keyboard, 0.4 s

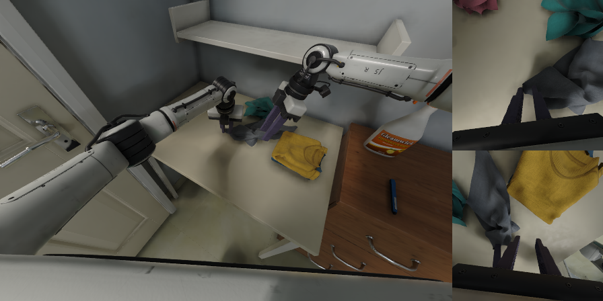R 144 392 395, -31 95 1, -3 0 -100, 39. L 5 491 513, 4 95 31, 99 0 -14, 22. Base. Head 3 52. Camera 1308, 0 78 62, 100 0 0

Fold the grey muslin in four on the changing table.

L> a1 x4
